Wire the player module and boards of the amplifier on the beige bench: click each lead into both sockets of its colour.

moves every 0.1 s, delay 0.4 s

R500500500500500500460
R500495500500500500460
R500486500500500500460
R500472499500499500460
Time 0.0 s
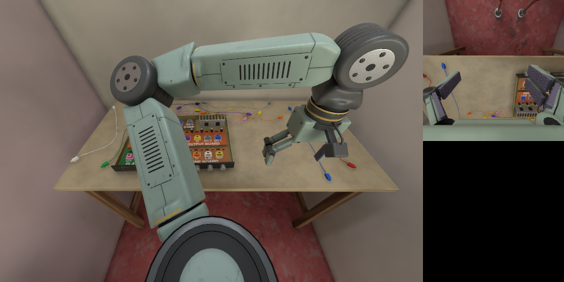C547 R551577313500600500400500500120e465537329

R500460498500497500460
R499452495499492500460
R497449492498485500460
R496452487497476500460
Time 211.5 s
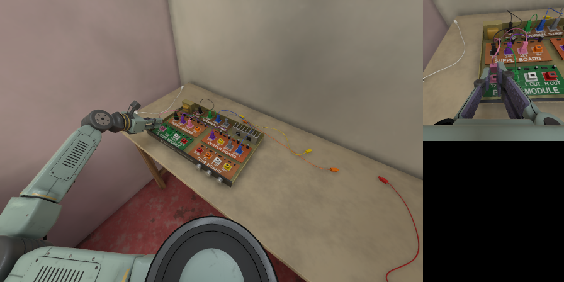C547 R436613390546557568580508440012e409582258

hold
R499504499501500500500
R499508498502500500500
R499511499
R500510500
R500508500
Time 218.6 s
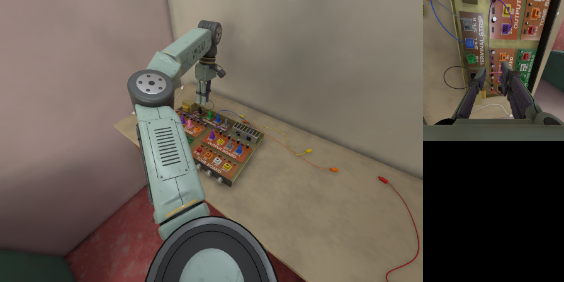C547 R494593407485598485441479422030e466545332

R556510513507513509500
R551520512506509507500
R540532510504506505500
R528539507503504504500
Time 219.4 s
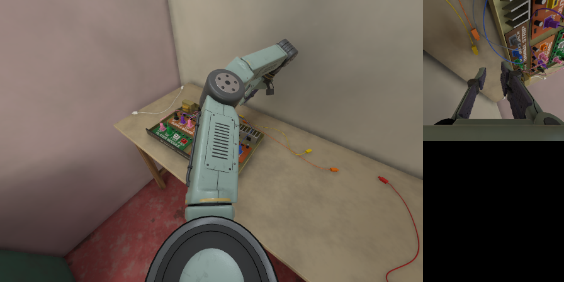C547 R540603417455588516419467451030e505548340

R500512500
hold
hold
hold
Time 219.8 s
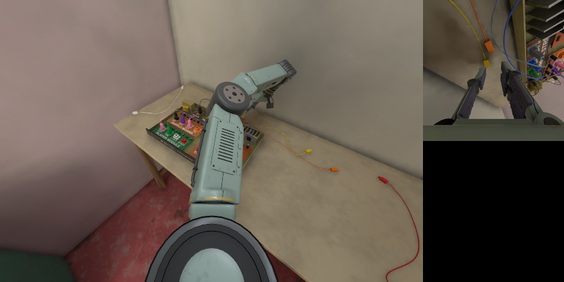C547 R543618418454587517419467452030e510557342

R500501501503498498500
R500502501507496496500
R499504502512494493500
R499506502516493491500
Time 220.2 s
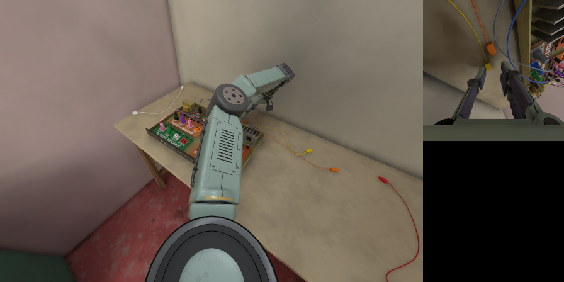C547 R543620418455587517419467452030e509558342

R498507503516493491500
R499508502514493491500
R500508501509495494500
R500507500504498497500
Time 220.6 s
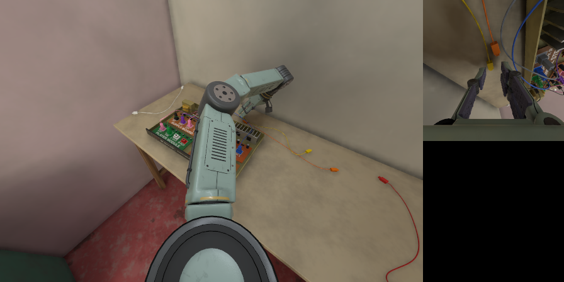C547 R543621419460588526420480443030e504556342

R500505500501499499500
R500503500500500499470
R500502500500500500500
hold
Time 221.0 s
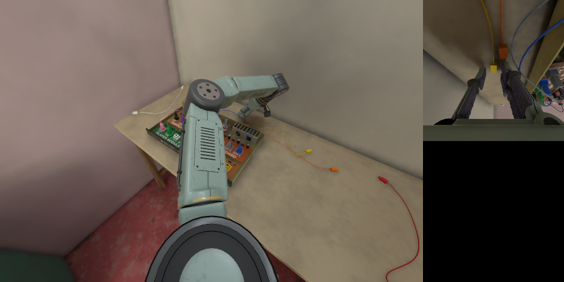C547 R543625419466586538424499435030e494555342

hold
hold
hold
hold
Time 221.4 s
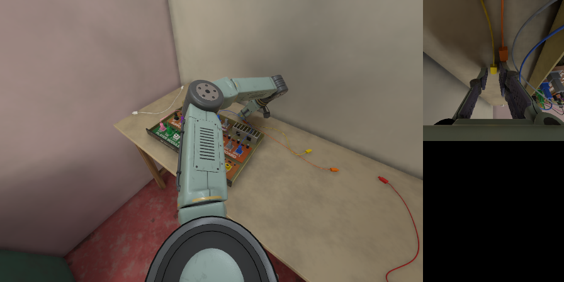C547 R543626419466586538425499434020e493555342

hold
hold
hold
R500493500
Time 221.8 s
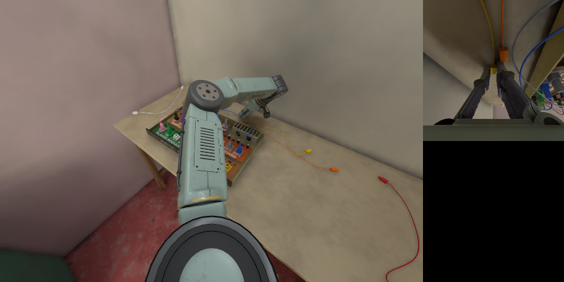C547 R543626419466586538425499434012e493555342

R500484500
R501470498499499498500
R502458495497497496500
R504447487492493492500
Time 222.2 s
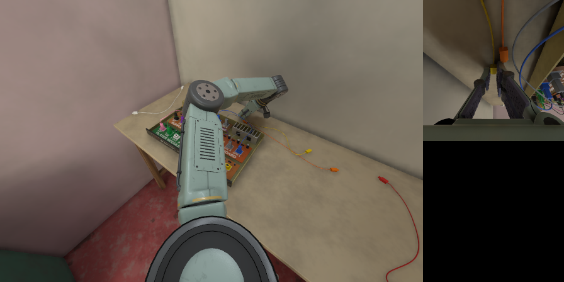C547 R543626419466586538425499434012e493555342

R506438479487488487500
R508434468483482480500
R510432459481478475500
R511433452481476471500
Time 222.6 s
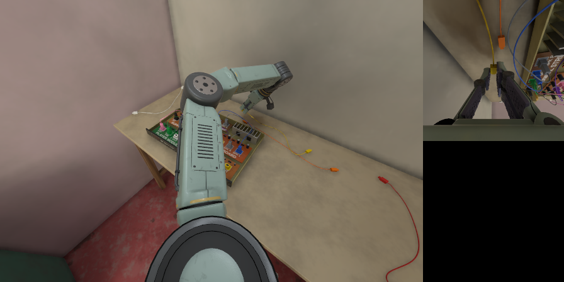C547 R543611418469589534427501432012e492550340

R511435448483474469500
R511443446487473469500e445488481
R512450443490472469500e435500478
R510464442494473471500e430515476
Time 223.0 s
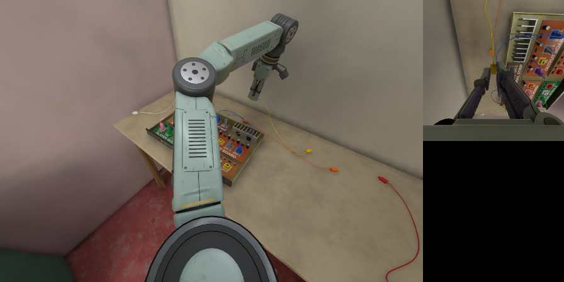C547 R547583403493600507448502415012e489541337

R504476442497473472500e426521468
R486492448500473475500e421524455
R468506456502472476500e418531441
R453522478503473479500e426539434
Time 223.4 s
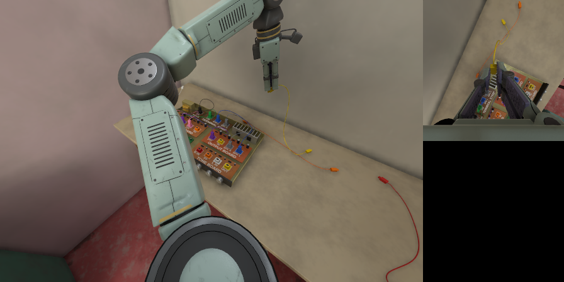C547 R552560380537593498486504401012e468536330

R446534497504473482500
R443544510506473485500
R446549513507473489500
R451555513506475492500
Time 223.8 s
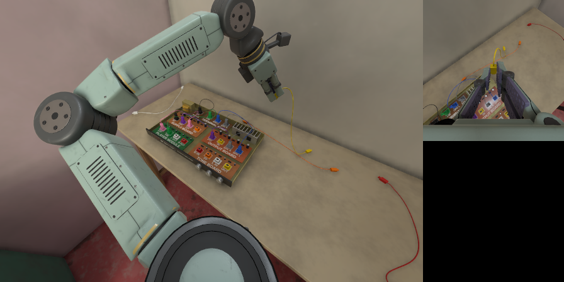C547 R544559360563575521527504404012e436545311

R456558512505477495500e484534452
R465557510504482497500
R475554508502486498500
R486548504501492499500
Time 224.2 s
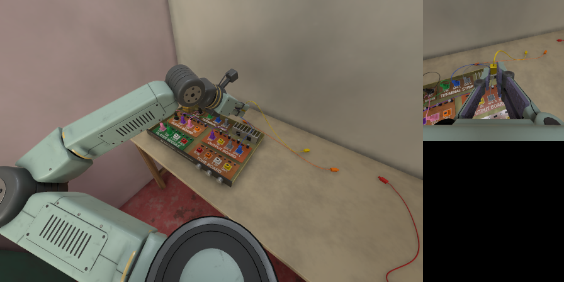C547 R521578364562558552563503422012e414562283

R494540501500496501500e502527493
R498530500e502517497
R500519500
R500509500
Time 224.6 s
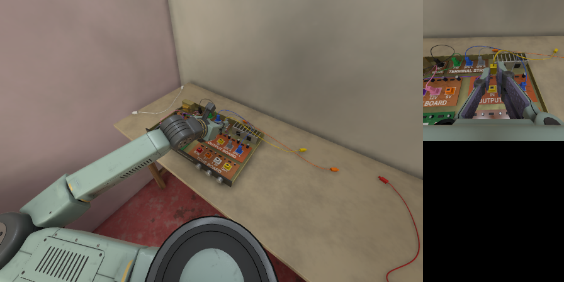C547 R508601368551552569579502439012e410579267

hold
hold
R500500500
R500501500
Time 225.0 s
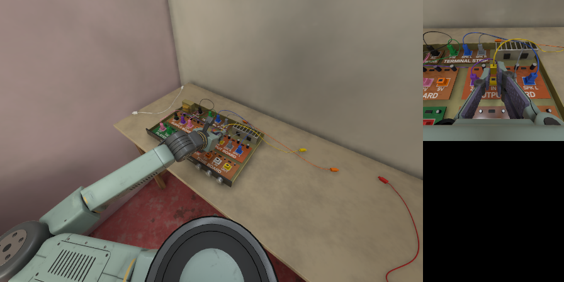C547 R507612368549552570581503441012e411588265

R499504500501500499500
R498507499501499498500
R498509499
R500509499
R500508500
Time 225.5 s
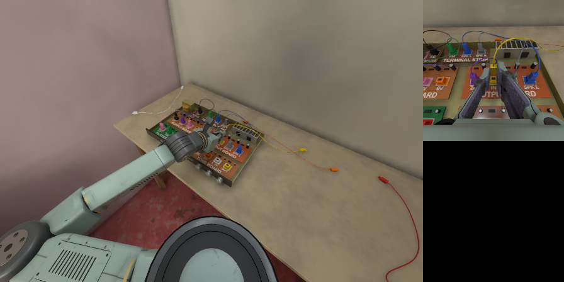C547 R507613368549552570581503441012e411588265

R500507500
R500506500
R500505501
R500506501
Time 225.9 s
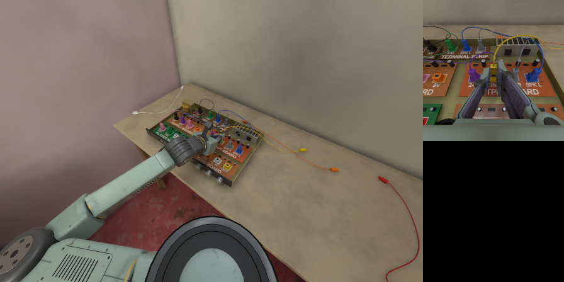C547 R507616368549551570581502442012e412593262

R500507501499500501500
R501509501
R501512502497499502500
R501514502
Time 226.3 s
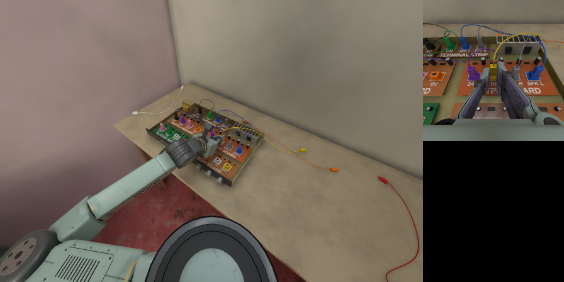C547 R507618368550551571581502442012e412595262

R501515502496500502500
R501514502
R502515502496500503500
R502516502
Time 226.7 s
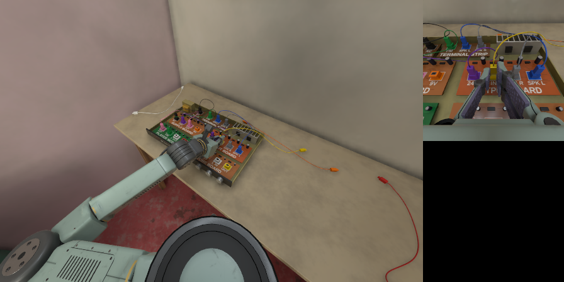C547 R507619368549551571581503442012e412596262

R502516502495500502500
R502515502495500502500
R501514502
R501509501497500501500
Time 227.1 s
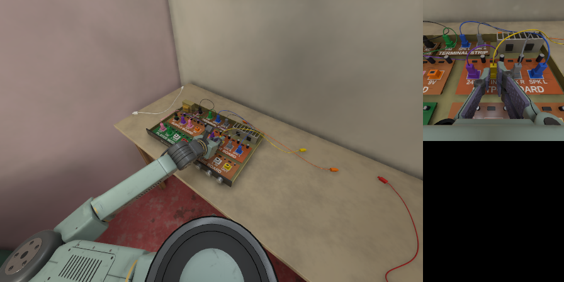C547 R507621369548551571581504442012e413597262

R500503501498500500500e499495502
R501502501e499495503
R501502501499500501500e499497503
hold
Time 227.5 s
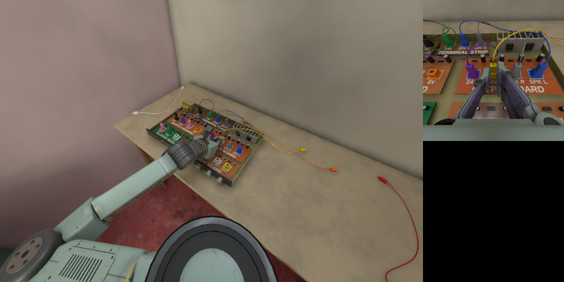C547 R507621369549551571581503442012e413597263

hold
R500504501
R500506501499500501500
R500509501498500501500
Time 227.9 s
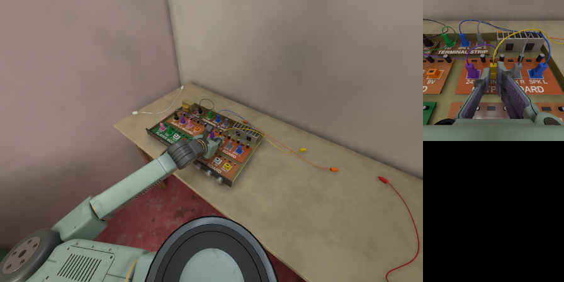C547 R507621368549552571581503442012e412596262

R501511501497500502500
R501513501
R501515502496500502500
R501517502
R501518502495500503500
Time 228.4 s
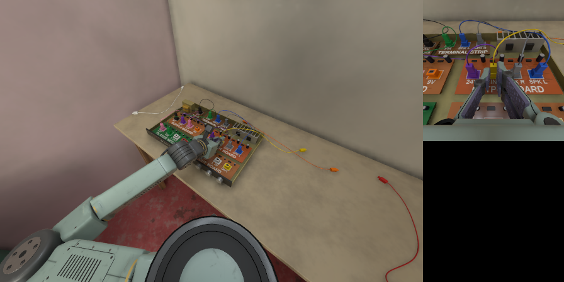C547 R507621368549551571581503442012e412596262

hold
R501517502
R500511501497500502500
R500504501498500501500
R500503501499500500500
hold
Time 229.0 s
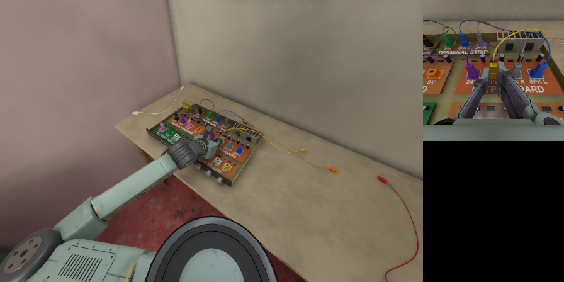C547 R507621369549551571581503442012e413596263

hold
R500501500
R500500500500500500500
R500499500
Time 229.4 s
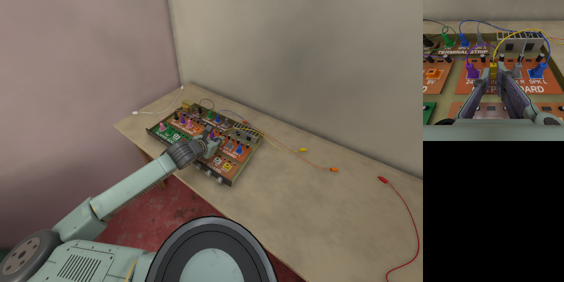C547 R507621368549551570581502442012e412596262

hold
hold
R500500500500500500518
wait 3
R498498498498500501500
R497494496496500503500
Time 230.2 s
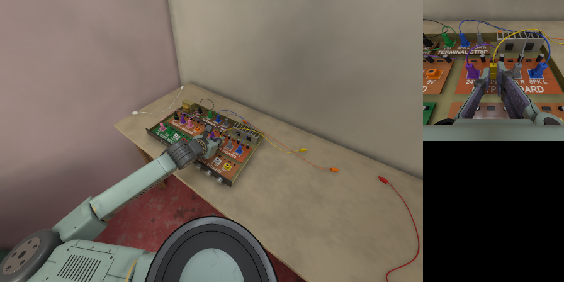C547 R507621368549552570581502442012e412596262

R495488493493500505500
R494481492491500506500e494455510
R496472494493499505500e496453510
R498464496495498504500
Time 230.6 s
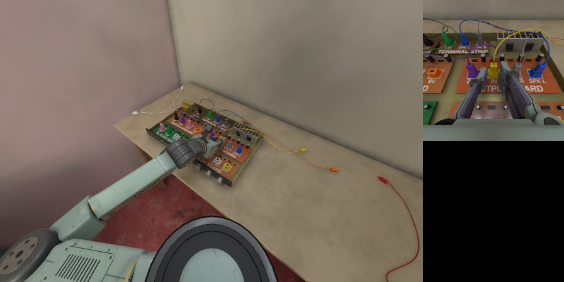C547 R506620367548553569581502442029e412595262

R501462499496494504500
R504462501496490504500
R506471504494483505500
R507481505492478505500
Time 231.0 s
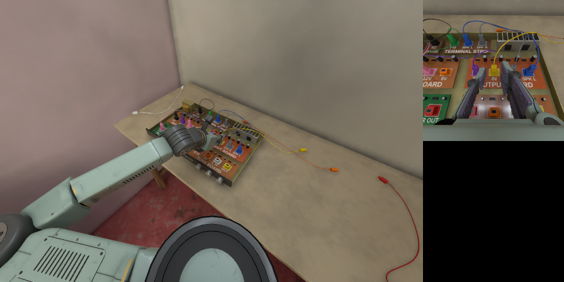C547 R504610365543564564582502442030e410578266

R508489507490474504500e528450550
R508495508488472503500
R508497507489474501500
R506499506491479499500e525486534
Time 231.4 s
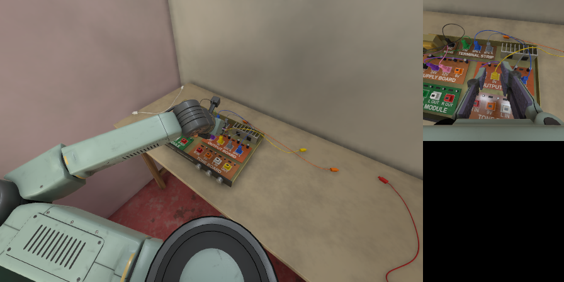C547 R506596365527571565591504459030e412561275

R503499504494485498500e515503525
R502500502496491499500e508508517
R501500501
R500500500499499500500
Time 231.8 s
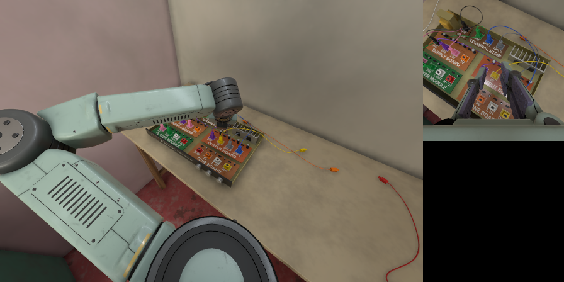C547 R509594368501582558600503494030e424543295

hold
hold
hold
B492502500
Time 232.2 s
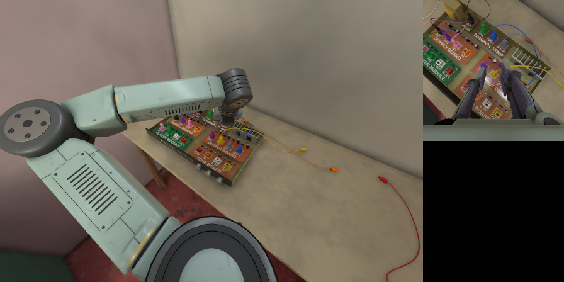C547 R510593369496585553600502506030e429544302

B478506500
B462511501
B451514501
B446516501
B445516500
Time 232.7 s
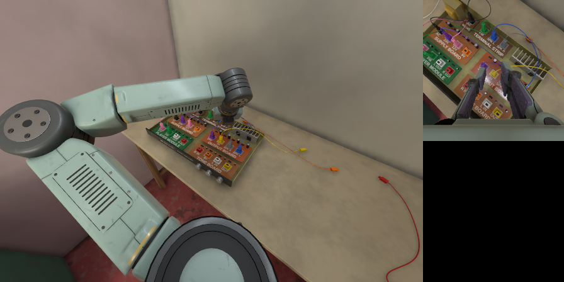C547 R510594369496585553600502506030e429544302

R500500500 B451514500
B462511500
B476507501
hold
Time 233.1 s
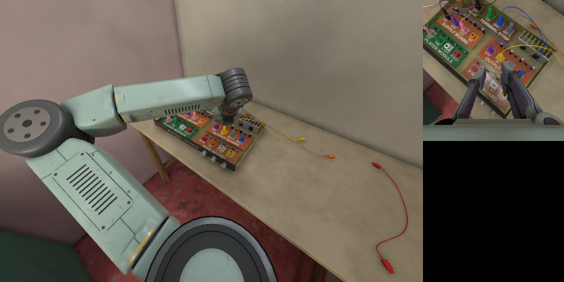C547 R510594369496585553600502506030e429544302

hold
hold
hold
hold
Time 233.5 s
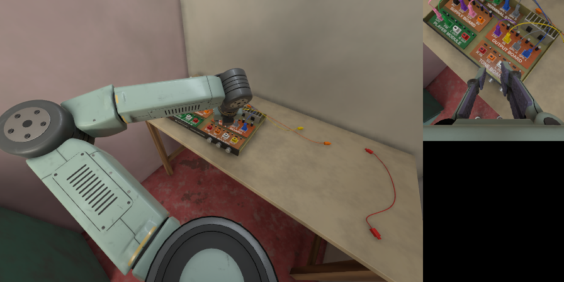C547 R510593369496585553600501506030e429544303

hold
hold
R506498502497499500500
R513498505493499499500
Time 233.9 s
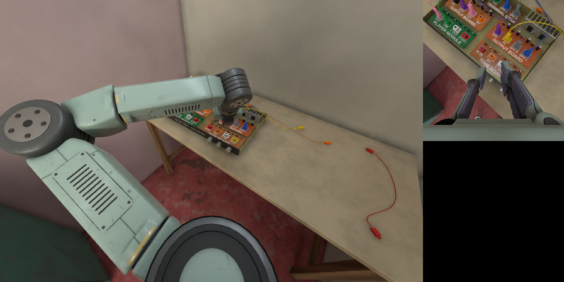C547 R510594369496585553600501506030e429544302

R526498509486497498500
R538499513480494498500
R552499518476491496500
R562499522472487494500
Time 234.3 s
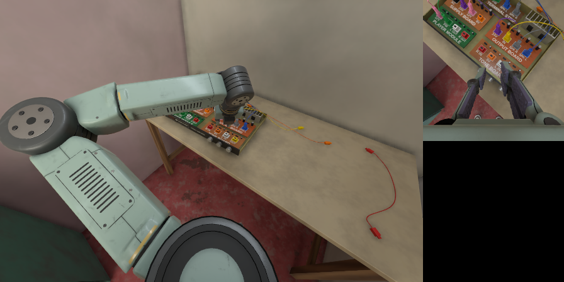C547 R512593370495586550600501507030e430544304

R568499523472482493500
R569499523474478491500
R569500522477474489500
R567502522480470488500
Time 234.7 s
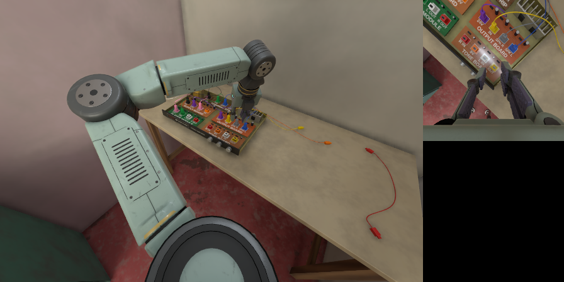C547 R529593376496598521599500516030e447542320

R566502521485466487500
R566502520488463487500
R567502518492458487500
R565505517495455488500
